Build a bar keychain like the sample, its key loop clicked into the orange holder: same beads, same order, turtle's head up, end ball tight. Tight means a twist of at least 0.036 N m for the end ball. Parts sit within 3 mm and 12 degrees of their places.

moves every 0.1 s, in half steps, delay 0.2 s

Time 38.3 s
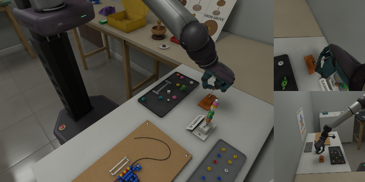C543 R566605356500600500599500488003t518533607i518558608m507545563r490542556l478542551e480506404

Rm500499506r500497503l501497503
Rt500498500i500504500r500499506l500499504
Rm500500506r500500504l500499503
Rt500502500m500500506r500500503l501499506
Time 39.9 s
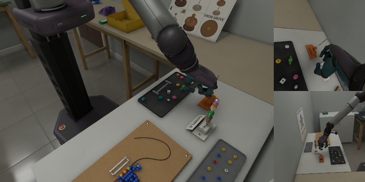C543 R545605354500600500599500490012t518528607i518567608m507544574r490540566l479539559e468490394

R497516649500494502500e486480498
R503518650500494502500e479496475
R505520652502494502500e468524441
R505524640502494500500e463552418
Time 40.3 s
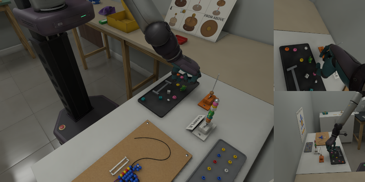C543 R542607372501600500600499493012t518528607i518567608m507544574r490540566l479539559e465485394

R503532620
R504534585
R505532549
R501526522
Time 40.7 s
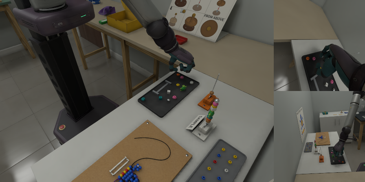C543 R543611394499600500600501496012t518528607i518567608m507544574r490540566l479539559e460491384

R499516508
hold
hold
hold
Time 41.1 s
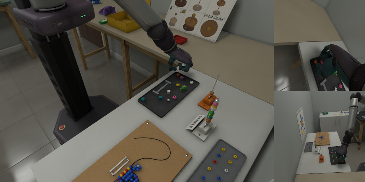C543 R544616400500600500600500496012t518528607i518567608m507544574r490540566l479539559e459499379

R498510500
R498520500
R496526499
R496526499
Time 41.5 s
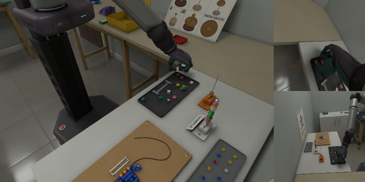C543 R544616400500600500600500496012t518528607i518567608m507544574r490540566l479539559e459500378

R498522500
R498516500
R498510500
hold
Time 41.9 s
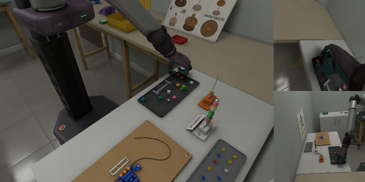C543 R544621400500600500600500496012t518528607i518567608m507544574r490540566l479539559e459506376

hold
Ri499500501
hold
Ri499501501
